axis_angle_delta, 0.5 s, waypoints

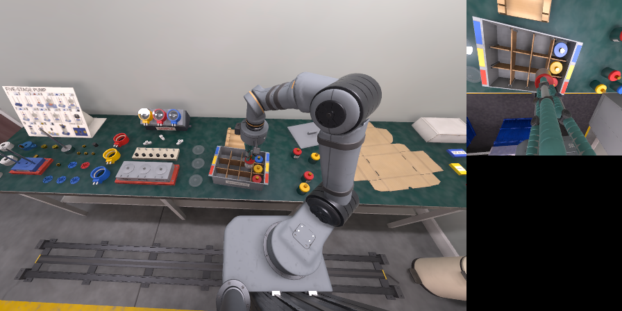R 426 90 177, 0 -1 -100, 70 -72 1, 15. Base. Head 0 54. Camera 13 169 765, 58 0 -81, 0 -100 0

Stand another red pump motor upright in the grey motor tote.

position: -4.2 2.2 -1.6; rotation: 0.27 0.96 0.04 0.7; gripper: 0.0
head: -0.1 0.0
